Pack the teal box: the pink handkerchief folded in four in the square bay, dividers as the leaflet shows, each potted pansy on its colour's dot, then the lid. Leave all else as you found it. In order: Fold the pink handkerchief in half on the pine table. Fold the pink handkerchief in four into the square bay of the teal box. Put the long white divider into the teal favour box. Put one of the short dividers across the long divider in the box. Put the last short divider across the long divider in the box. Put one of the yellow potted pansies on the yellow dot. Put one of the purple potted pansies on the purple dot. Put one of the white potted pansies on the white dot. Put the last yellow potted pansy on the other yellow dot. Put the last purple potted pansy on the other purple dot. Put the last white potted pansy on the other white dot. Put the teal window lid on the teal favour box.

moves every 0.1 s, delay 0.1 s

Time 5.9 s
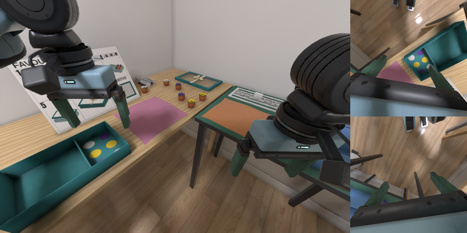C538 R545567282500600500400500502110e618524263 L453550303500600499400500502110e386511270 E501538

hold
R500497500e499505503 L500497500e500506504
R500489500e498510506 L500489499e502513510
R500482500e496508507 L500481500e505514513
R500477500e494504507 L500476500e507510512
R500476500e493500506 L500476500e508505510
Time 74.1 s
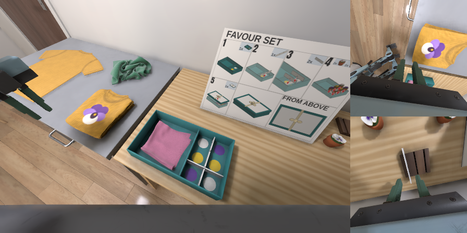C553 R680590310500600500411500545036e636539247 L408567300516598492543500590020e357536245 E500553

hold
R499507500500500500482
R499515499
R500520499
R500522500
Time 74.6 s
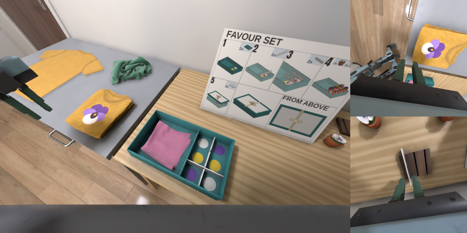C553 R680594310500600500411500545018e636540246 L408567300516598492543500590020e357536245 E500553

R500520500
R500516500
R500509500
hold
R500500500
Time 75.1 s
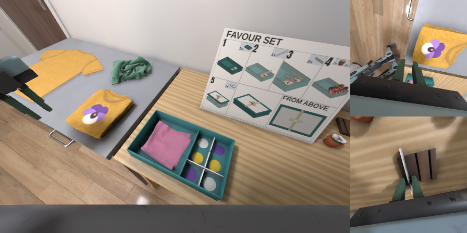C553 R680602310500600500411500545018e636543246 L408567300516598492543500590020e357536245 E500553

hold
hold
R500500500500500500482
hold
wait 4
R500493500
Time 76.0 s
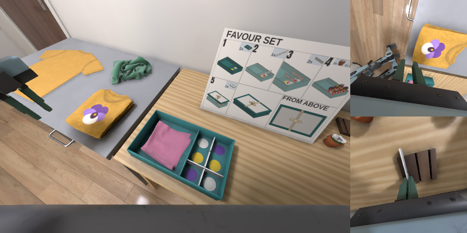C553 R680602310500600500411500545002e636543246 L408567300516598492543500590020e357536245 E500553

R500484500
R500474500500498500500
R497468499500495500500
R487468493500490500500
R474473487500486500500
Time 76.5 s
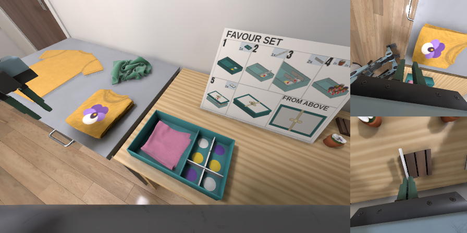C553 R679592310500600500409500542002e637540245 L408567300515598492543500590020e357536245 E500553

R464484482500485500500
R457495479500486500500
R452500477499486501500
R450501476499486501500
R449501476500486501500
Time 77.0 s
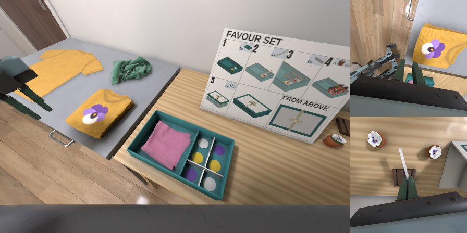C553 R660584300501600501401501517002e642538225 L408567300516598492543500590020e357536245 E500553

R449501477500486501500
R448501479499486501500
R448501481499485501500
R446501484499485501500
R445501487500485501500
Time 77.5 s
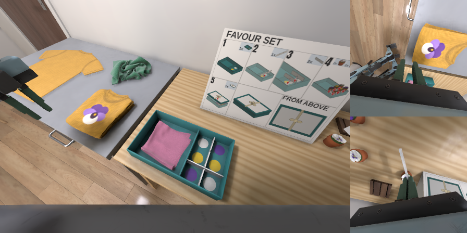C553 R629584288501600501401501487002e643535212 L408567300516598492543500590020e357536245 E500553

R444501491500485501500
R444501494499485501500
R444501497499486501500
R444501500500486500500e496504535 Le499500500
R445500501500485500500e494503541
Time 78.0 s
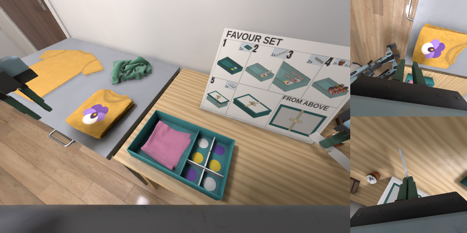C553 R602584285500600501407500463002e643537220 L408567300515598492543500590020e357536245 E500553

R445500502500485501500e490502545
R445500502499486501500e486503549 Le499498499
R446499503500486500500e481502552
R445500503500486500500e476502554
R445501502500486500500
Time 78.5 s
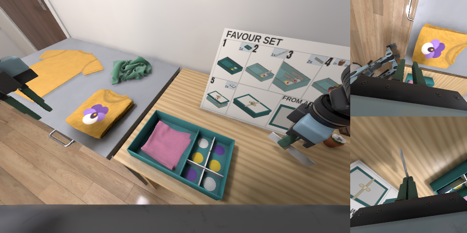C553 R572584286500600501420501439002e637538245 L408567300515599492543500590020e357536245 E500553

R446500503500486501500
R446499503500485501500
R445500503500485500500
R445500503500486500500e453498543
R449500502500487501500e454498535
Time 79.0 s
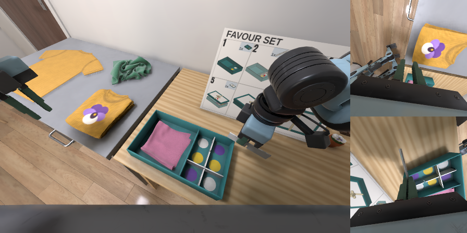C553 R542584288500600500440500420002e617540273 L408567300515599492543500590020e357536245 E500553

R456501501500489501500e461499526
R469505501500492501500
R483509501500496500500
R494509501500498500500
hold
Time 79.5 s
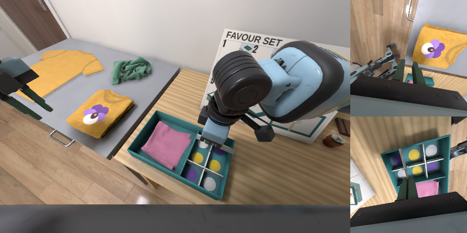C553 R522587289500600500455500411002e599541286 L408567300515598492543500590020e357536245 E500553

hold
hold
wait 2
R500502500
R500505499500500501500
R500506499
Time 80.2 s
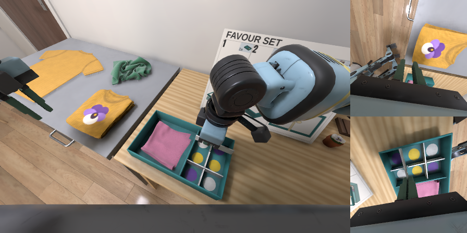C553 R522588289500600500456500410002e598541286 L408567300516598492543500590020e357536245 E500553

R500505500
R500505500
R500505500
R501505500501500500500
R502506500
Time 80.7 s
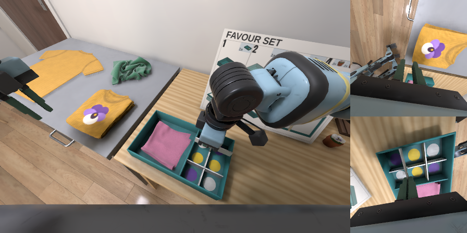C553 R522591289499600500456500410002e599544286 L408567300516598492543500590020e357536245 E500553

R502506499
R501505499
R500506500
R500506500
R500506500
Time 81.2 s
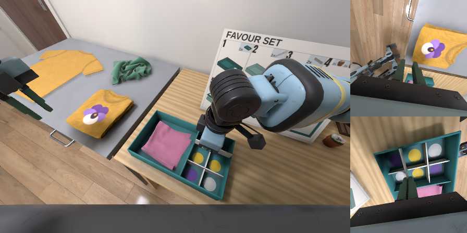C553 R522594289499600501456500410002e600545285 L408567300516598492543500590020e357536245 E500553

R499505501
R499505501
R500505500
R500506500
R500506500
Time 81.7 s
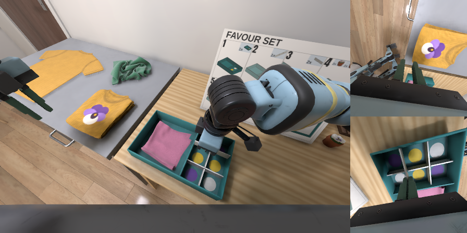C553 R522597289499600501456500410002e600547285 L408567300516598492543500590020e357536245 E500553

R500505500
R500505500
R500505500
R500505500
R500505500
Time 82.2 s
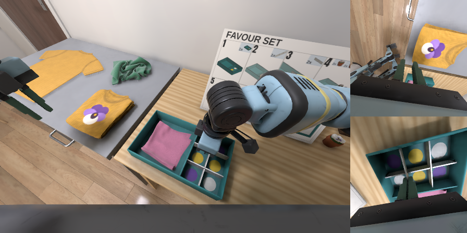C553 R522600289499600501456500410002e600549285 L408567300516598492543500590020e357536245 E500553

R500506500
R500506500
R500505500
R500505500
R500500500
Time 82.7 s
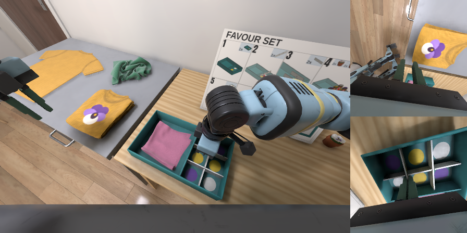C553 R522603289499600501456500410002e599550285 L408567300516598492543500590020e357536245 E500553

hold
hold
hold
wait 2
R500500500500500500516
hold
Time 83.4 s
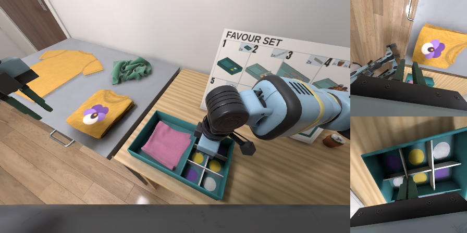C553 R522603289499600501456500410002e599550285 L408567300516598492543500590020e357536245 E500553

hold
hold
R500499500
R500493500
R500486500
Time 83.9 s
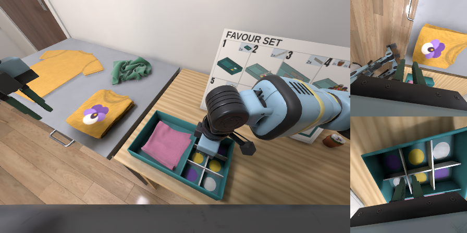C553 R522603289499600501456500410018e599550285 L408567300516598492543500590020e357536245 E500553

R500478500
R500471500
R500468500
R500469499
R500476499
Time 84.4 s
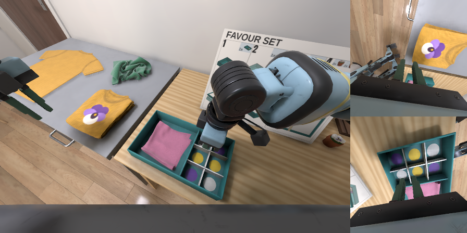C553 R522588289499600501456501410018e599544286 L408567300516598492543500590020e357536245 E500553

R500484500
R500492500
hold
hold
hold
B499502497
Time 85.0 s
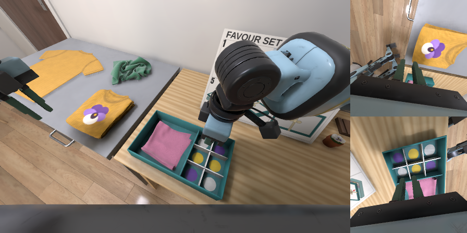C553 R522582289499600501456500410018e599540286 L408567300516598492543500590020e357536245 E500553

B498509490
B497517480
B496524472
B495529466
B495530464
